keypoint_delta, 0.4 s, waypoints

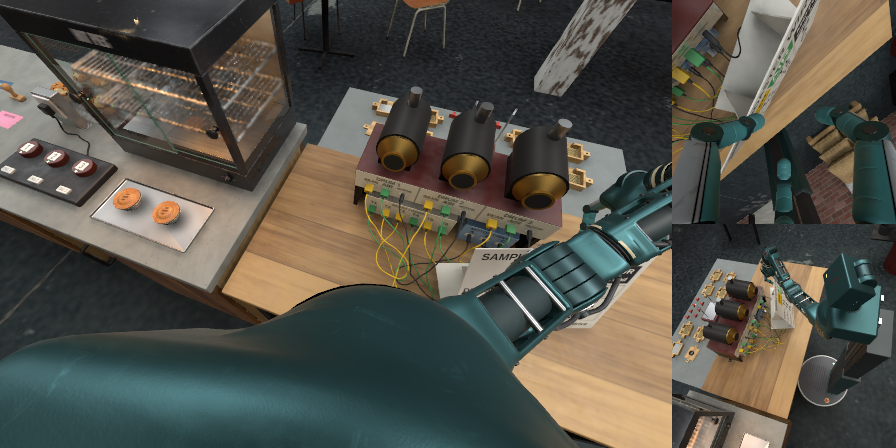R 510 497 231, 0 96 -29, -2 -29 -96, 74, tips 0 -35 152, 44 25 153, -43 25 152. Base. Head 19 60. Camera 852, 0 87 50, 100 0 0

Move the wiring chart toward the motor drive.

R499500495499498494499500503t500500500i500500500m499501500 B500500500
